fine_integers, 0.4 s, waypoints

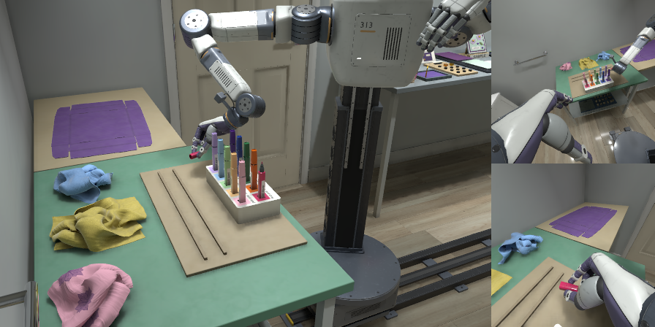R 295 -542 880, 45 -43 -79, -72 -70 -3, 4, tips 15 31 125, 16 57 126, 6 44 68, -10 41 61, -22 40 55. L 401 79 1254, -31 -16 -94, -60 80 6, 96, tips 15 12 123, 21 -106 124, 4 -106 125, -13 -107 122, -28 -104 102. Base. Camera 1503 -284 1456, -89 -8 -45, -9 100 0
29507,-54209,87999,25473,-10928,8971,407,1499,3131,12475,1610,5698,12576,643,4378,6843,-956,4062,6089,-2161,4013,5487,40066,7913,125368,9004,-26410,809,9600,1503,1197,12309,2109,-10565,12424,401,-10618,12530,-1255,-10691,12154,-2815,-10436,10223,0,0,0

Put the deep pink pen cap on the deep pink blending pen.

33550,-50145,98542,25495,-16905,7581,66,1619,3862,12285,1680,5121,12410,644,4376,6725,-1057,4182,5985,-2136,4031,5462,40094,7924,125355,9006,-26413,807,9600,1501,1197,12309,2110,-10565,12424,401,-10618,12530,-1255,-10691,12154,-2815,-10436,10223,-6,3,4
